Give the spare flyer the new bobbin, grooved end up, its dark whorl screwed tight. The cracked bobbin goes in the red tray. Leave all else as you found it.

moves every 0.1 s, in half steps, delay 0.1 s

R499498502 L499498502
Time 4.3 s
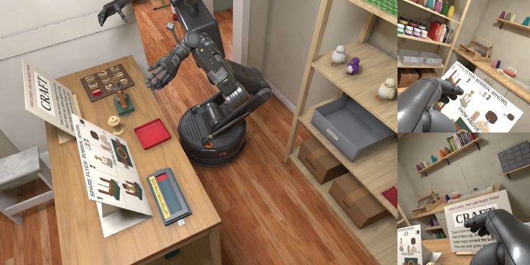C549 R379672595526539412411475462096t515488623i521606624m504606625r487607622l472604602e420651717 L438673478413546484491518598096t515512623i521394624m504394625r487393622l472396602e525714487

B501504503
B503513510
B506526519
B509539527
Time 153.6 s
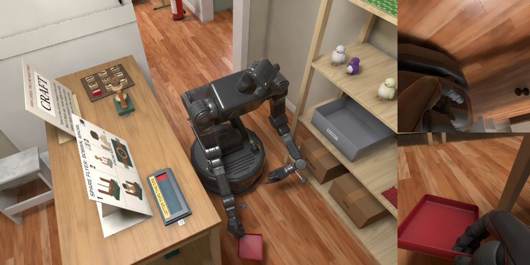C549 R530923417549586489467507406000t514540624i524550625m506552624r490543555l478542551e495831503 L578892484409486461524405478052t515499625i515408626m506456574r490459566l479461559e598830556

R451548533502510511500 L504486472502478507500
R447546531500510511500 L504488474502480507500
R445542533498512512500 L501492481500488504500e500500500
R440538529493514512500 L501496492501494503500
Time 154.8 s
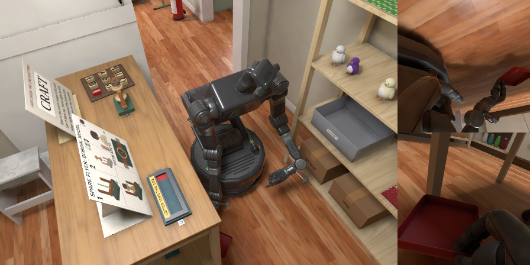C549 R489939430519590461439479423000t514540624i524550625m506552624r490543555l478542551e492831499 L579890478416483449531407480052t515499625i515408626m506456574r490459566l479461559e597830557

R425486506486520510500e472502496
R425486506486520510500e472502494 L500498500
R425484506488522510500e472502494
R426482504488522510500e475502493
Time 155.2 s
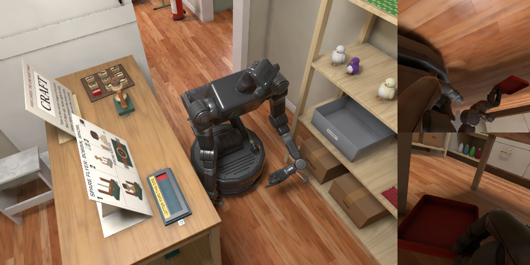C549 R473936431506587451431468435000t514540624i524550625m506552624r490543555l478542551e487832499 L579890478416483449531407480052t515499625i515408626m506456574r490459566l479461559e598830557

R427482507490522509500e475500493
R426484509492524510500e477500493
R426484509493524508500e479500492
R426484509493526506500
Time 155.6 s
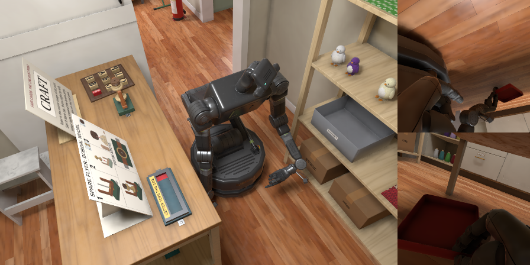C549 R457933432492584446424460449000t514540624i524550625m506552624r490543555l478542551e482832498 L579890478416483449531407480052t515499625i515408626m506456574r490459566l479461559e598830557

R426484510494528504500
R427486511497528503500
R429492512499530502500
R433496513501532498500
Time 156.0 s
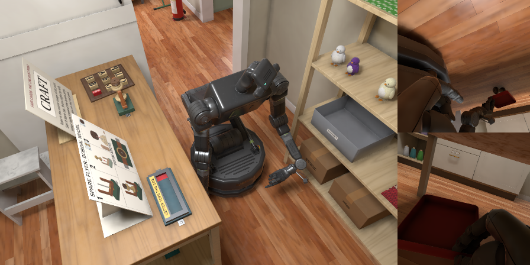C549 R442931434479582447416457466000t514540624i524550625m506552624r490543555l478542551e480832496 L579890478416483449531407480052t515499625i515408626m506456574r490459566l479461559e598830557

R439500515501532492500
R448504514500530487500
R460508510502528484500
R469510508501526481500
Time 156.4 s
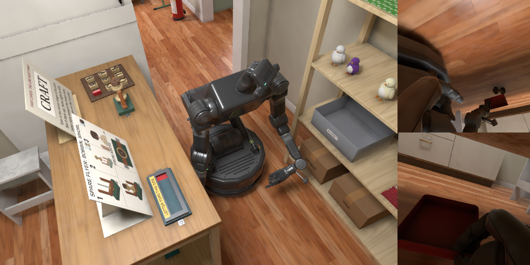C549 R430932438475585453408465485000t514540624i524550625m506552624r490543555l478542551e478831494 L579890478416483449531407480052t515499625i515408626m506456574r490459566l479461559e598830557

R478510507501520481500
R485510505502516484500
R492506503502510490500
hold
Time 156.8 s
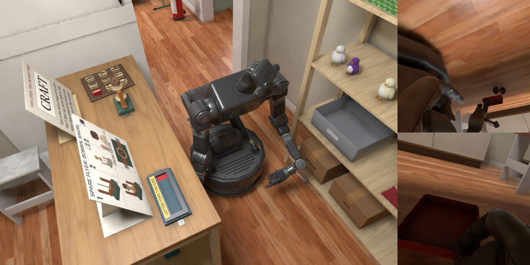C549 R427935439480588456403476496000t514540624i524550625m506552624r490543555l478542551e478831493 L579890478416483449531407480052t515499625i515408626m506456574r490459566l479461559e598830557

hold
R499510502502502494500
R497522503506502489500
R496522505507502488500
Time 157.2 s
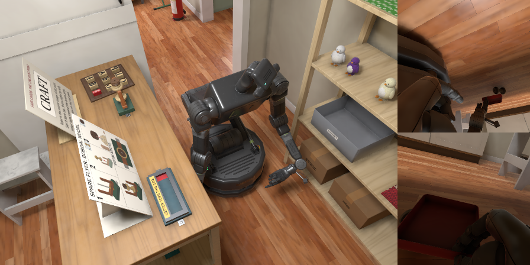C549 R427937439483589458402480497000t514540624i524550625m506552624r490543555l478542551e476831490 L579890478416483449531407480052t515499625i515408626m506456574r490459566l479461559e598830557

R500518506508500490500
R503512508507500494500
R506506502504500495500
R507502498501498496500
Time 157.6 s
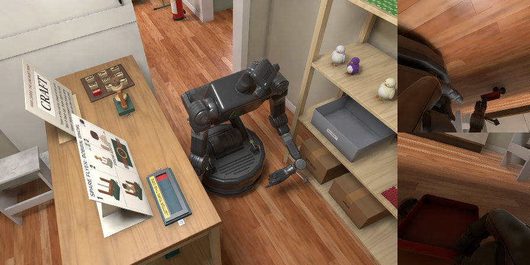C549 R428940440488592462401485496000t514540624i524550625m506552624r490543555l478542551e474830487 L579890478416483449531407480052t515499625i515408626m506456574r490459566l479461559e598830557

R512500492501494498500
R516498485500490500500t504533483i493478488m498481487
R521496478501488498500
R524496477501486498500
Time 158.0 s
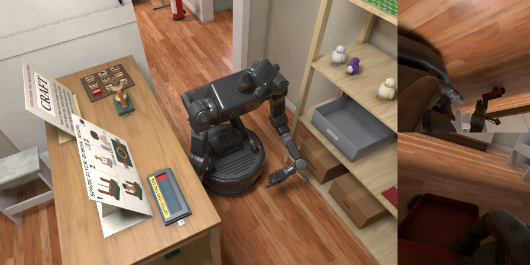C549 R431941437491592462401487491000t515539624i524550625m507552624r490543555l478542551e475830487 L579890478416483449531407480052t515499625i515408626m506456574r490459566l479461559e598830557

R527498480501486498500
R527498478499486497500
R527496478499486497500
R527496478499486497500
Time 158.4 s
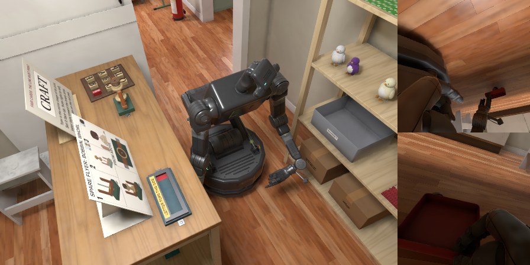C549 R437941433497592462403489481000t515539624i524550625m507552624r490543555l478542551e476831487 L579890478416483449531407480052t515499625i515408626m506456574r490459566l479461559e598830557

R527498480501486498500
R527496480500486500500
R527496480498486499500
R529496481499486497500
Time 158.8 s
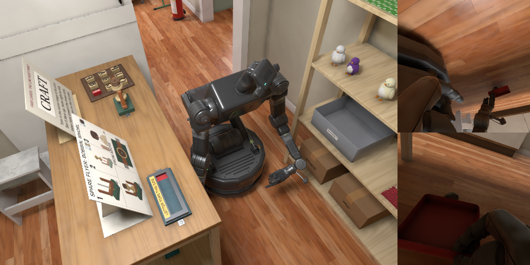C549 R442941429501593462405489471000t515539624i524550625m507552624r490543555l478542551e477831487 L579890478416483449531407480052t515499625i515408626m506456574r490459566l479461559e598830557

R527496480499486497500
R529496481501486498500
R529496481501486498500
R530496482499484497500
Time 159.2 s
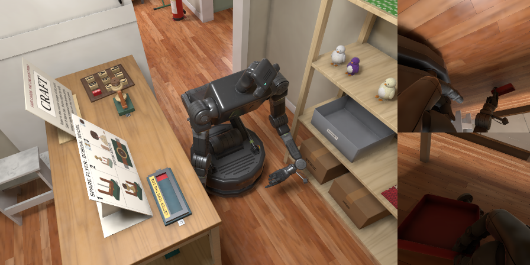C549 R448941424506593463408491462000t515539624i524550625m507552624r490543555l478542551e479831487 L579890478416483449531407480052t515499625i515408626m506456574r490459566l479461559e598830557

R530496483499484497500
R530496483501486498500
R530496482501486498500
R532496482499486497500
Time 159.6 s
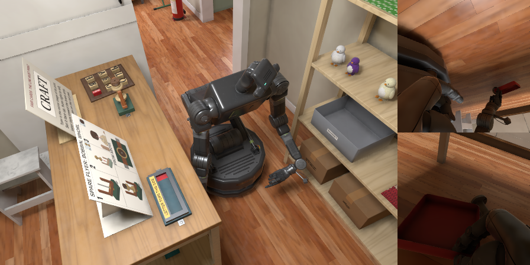C549 R455940421512593464412493452000t515539624i524550625m507552624r490543555l478542551e479831486 L579890478416483449531407480052t515499625i515408626m506456574r490459566l479461559e598830557

R529496485499486497500
R526490482496486500500
R519486479492488503500
R512484481492492505500
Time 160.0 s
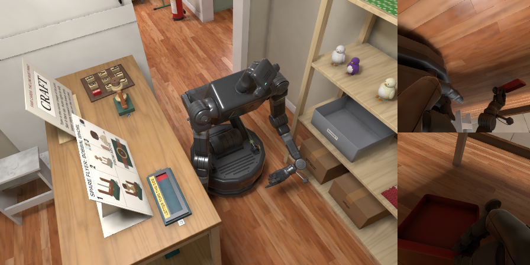C549 R460939417515592464417491444000t515539624i524550625m507552624r490543555l478542551e479830486 L579890478416483449531407480052t515499625i515408626m506456574r490459566l479461559e598830557

R507484481492494505500
R503484486492496503500
R499486491493498502500
R499492497495498502500
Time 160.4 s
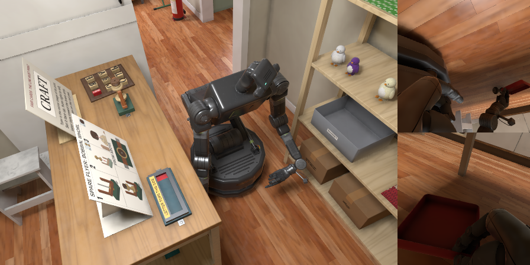C549 R461937414513590460419486442000t515539624i524550625m507552624r490543555l478542551e479830486 L579890478416483449531407480052t515499625i515408626m506456574r490459566l479461559e598830557

hold
hold
hold
R482496508500508500500
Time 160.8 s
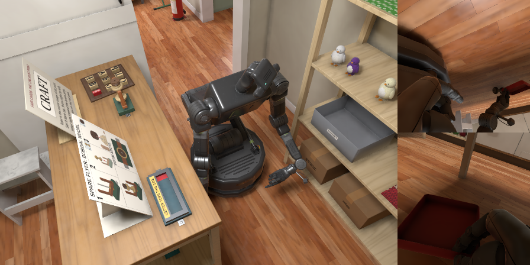C549 R461937414513590459420485442000t515539624i524550625m507552624r490543555l478542551e479830485 L579890478416483449531407480052t515499625i515408626m506456574r490459566l479461559e598830557

R463498518500514500500
R448498530499520502500
R443498532497524501500
R438498534499526502500
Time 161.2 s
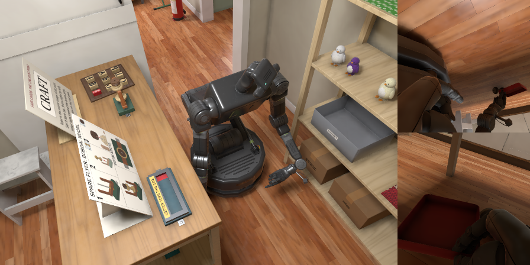C549 R451937418507590457413484453000t515539624i524550625m507552624r490543555l478542551e478831488 L579890478416483449531407480052t515499625i515408626m506456574r490459566l479461559e598830557

R438498534499526502500
R442498536499526502500
R443500538497526501500
R447500540497526501500
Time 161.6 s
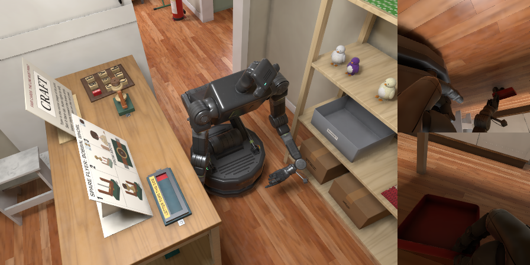C549 R439937426499590456406484470000t515539624i524550625m507552624r490543555l478542551e476831489 L579890478416483449531407480052t515499625i515408626m506456574r490459566l479461559e598830557

R452500542497526501500
R460502545497526501500
R461502547497526501500
R472504541501522498500
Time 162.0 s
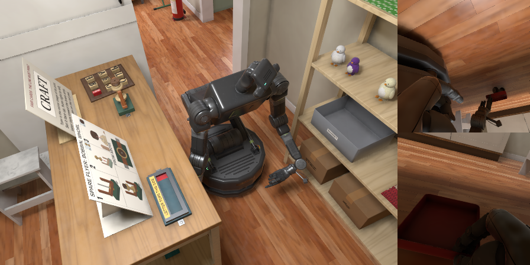C549 R430938435490589456402483488000t515539624i524550625m507552624r490543555l478542551e474831489 L579890478416483449531407480052t515499625i515408626m506456574r490459566l479461559e598830557

R481508533503516497500
R496510522506508496500
R503510514507504494500
R507508509507502494500
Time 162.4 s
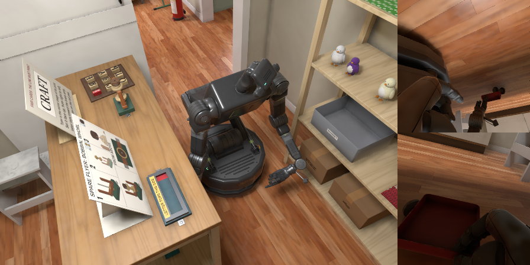C549 R428940440490591460401487495000t515539624i524550625m507552624r490543555l478542551e473830488 L579890478416483449531407480052t515499625i515408626m506456574r490459566l479461559e598830557

R504504506506500496500
R503502503
hold
hold
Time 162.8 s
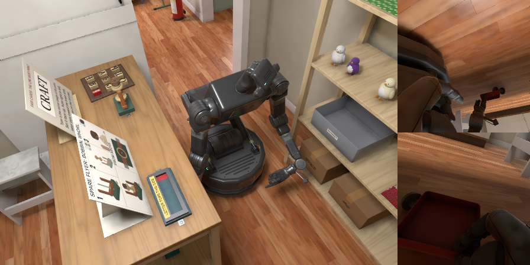C549 R428942441492592462401489494000t515539624i524550625m507552624r490543555l478542551e473830489 L579890478416483449531407480052t515499625i515408626m506456574r490459566l479461559e598830557

hold
R505498493500498500500
R509498488500494500500
R515496482501490498500
R521496478501488498500
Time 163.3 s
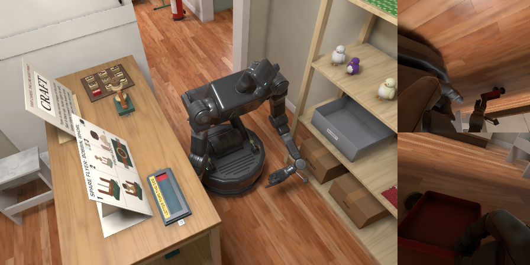C549 R430942440493592462401489492000t515539624i524550625m507552624r490543555l478542551e474830488 L579890478416483449531407480052t515499625i515408626m506456574r490459566l479461559e598830557

R524496477501486498500
R524498475499484497500
R524498477500484496500t502531485i494480489m498484489
R524498475501486496500t500524490i495484492m498487492
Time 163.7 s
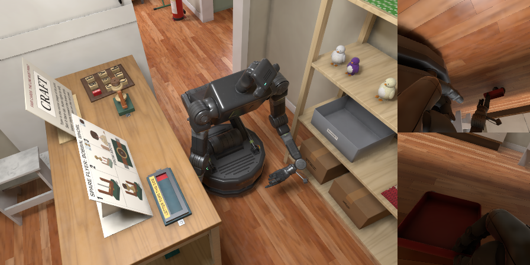C549 R435942435498593462402491482000t515539624i524550625m507552624r490543555l478542551e475831488 L579890478416483449531407480052t515499625i515408626m506456574r490459566l479461559e598830557

R524496477501486498500t500523490
R526496478499484497500t501524490
R526496478500484496500i495485492
R526496478501486496500
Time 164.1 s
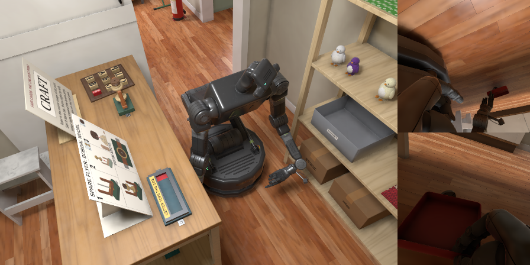C549 R440941430504593463404493471000t515538624i524549625m507552623r490543555l478542551e475831488 L579890478416483449531407480052t515499625i515408626m506456574r490459566l479461559e598830557

R526496478501486498500t501527488i495484492
R527498480501486498500t502531486i494483491m498485491
R527496480499484497500t503534482i494481489m498484489
R527496480500484496500t504535482i494479488m498483489
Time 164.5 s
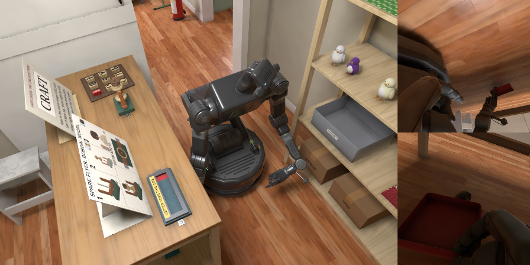C549 R445941425510593465408495462000t514539624i523550625m506552623r490543555l478542551e476830487 L579890478416483449531407480052t515499625i515408626m506456574r490459566l479461559e598830557

R526496482501486496500i494479488
R526496482501486498500
R525496484501486498500
R523494483499486497500
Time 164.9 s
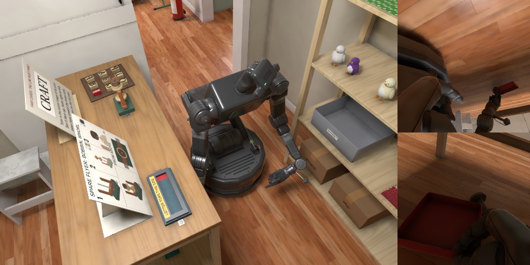C549 R451941421516593467412497452000t514539624i523550625m506552623r490543555l478542551e476830486 L579890478416483449531407480052t515499625i515408626m506456574r490459566l479461559e598830557

R521488478496486500500
R516484474492488503500
R510482474490490505500
R504482478490492505500
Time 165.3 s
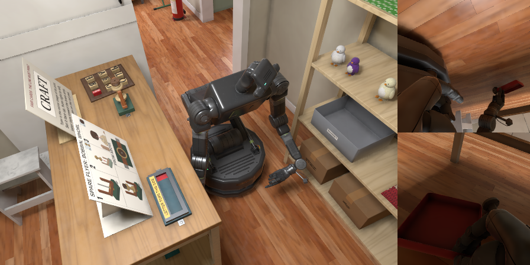C549 R455940417518592466417495444000t514539624i523550625m506551623r490543555l478542551e476830485 L579890478416483449531407480052t515499625i515408626m506456574r490459566l479461559e598830557

R500484483490496505500
R500486489492498503500
R500490494
hold
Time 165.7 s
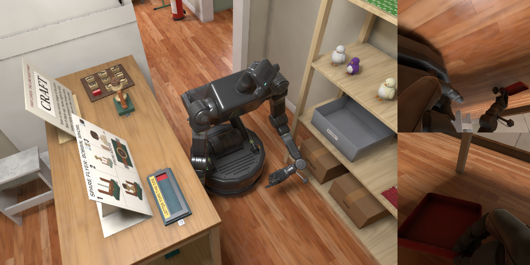C549 R455937413516591461419490442000t514539624i523550625m506551623r490543555l478542551e475830485 L579890478416483449531407480052t515499625i515408626m506456574r490459566l479461559e598830557

hold
hold
R496494505499496508500
R490492509498494516500
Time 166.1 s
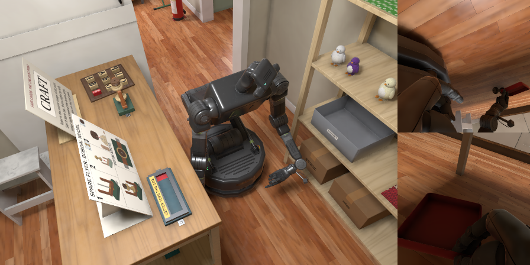C549 R455937413516591461419489442000t514539624i523550625m506551623r490543555l478542551e475830485 L579890478416483449531407480052t515499625i515408626m506456574r490459566l479461559e598830557

R481488510500490528500
R477486510504486536500
R473484509505484543500
R470482510506484547500
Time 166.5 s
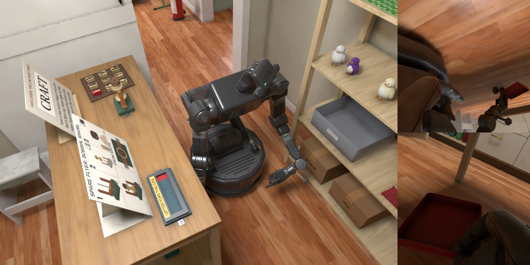C549 R451935415500593463428474435000t514539624i523550625m506552623r490543555l478542551e476831488 L579890478416483449531407480052t515499625i515408626m506456574r490459566l479461559e598830557

R471478508508484548500
R471476508510482547500
R469474508509484548500
R471474508509484548500
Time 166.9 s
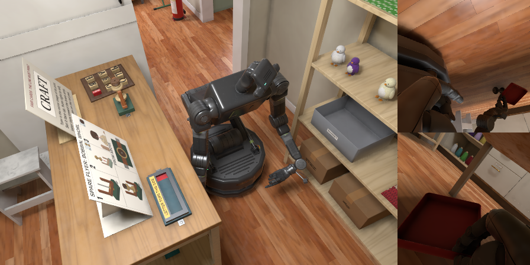C549 R443931417473591468448458425000t514539624i523550625m506552623r490543555l478542551e477831489 L579890478416483449531407480052t515499625i515408626m506456574r490459566l479461559e598830557

R476474508509484548500
R476472508510486547500
R478470507510486547500
R480470507512486547500
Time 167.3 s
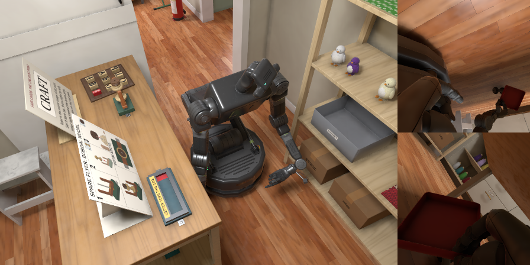C549 R437926419447579471473451417000t514539624i523550625m506552624r490543555l478542551e478831490 L579890478416483449531407480052t515499625i515408626m506456574r490459566l479461559e598830557

R481470506514486548500
R483468506514488548500t503535481
R485468505515488546500
R487470506515488546500
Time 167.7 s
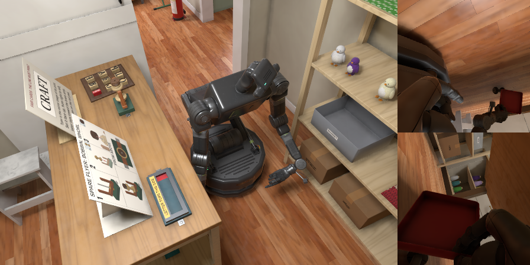C549 R432919420426561472497455411000t514539624i523549625m506552624r490543555l478542551e478831492 L579890478416483449531407480052t515499625i515408626m506456574r490459566l479461559e598830557

R488472504517486547500
R490472503517488545500
R492472503517488545500
R494474504517488545500t505535481i495481489
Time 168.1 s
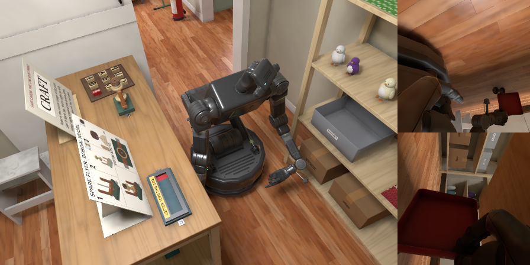C549 R430913421412537471518470406000t513539624i523549624m506553624r490543555l478542551e478831492 L579890478416483449531407480052t515499625i515408626m506456574r490459566l479461559e598830557

R494478504521488546500
R497478501522490545500
R499480502522490543500
R499482502522488543500
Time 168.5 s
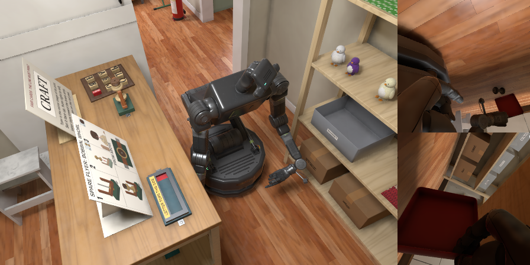C549 R429908421406513468532492405000t513539624i522549624m506553624r490543555l478542551e477831493 L579890478416483449531407480052t515499625i515408626m506456574r490459566l479461559e598830557

R499486502522488543500
R502488501524490543500
R503490499525490541500
R502494501526490540500
